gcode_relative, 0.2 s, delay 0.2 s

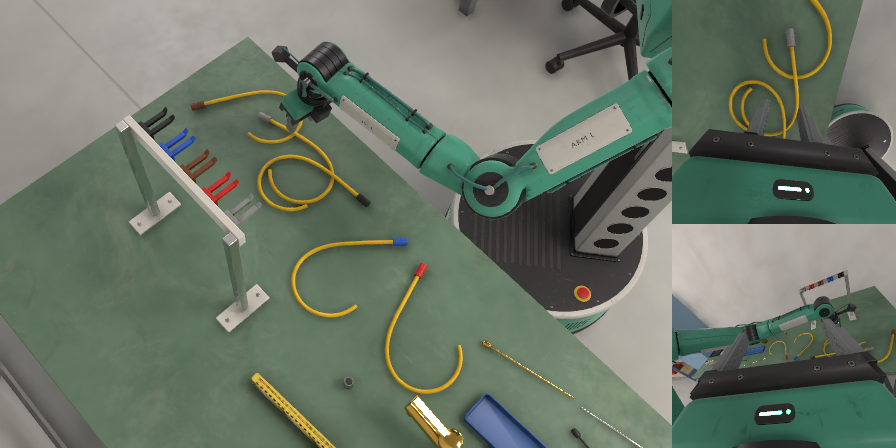R 452 -48 1263, 38 92 -10, 87 -40 -28, 110. L 716 173 902, 19 -8 -98, -69 -72 -8, 41. Camera 613 1004 2167, 0 -43 -90, -99 -12 5

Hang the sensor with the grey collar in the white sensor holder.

T2 G91 G1 X28.3 Y-23.8 Z2.2 A-2.8 B-0.7 C6.1 S40.5
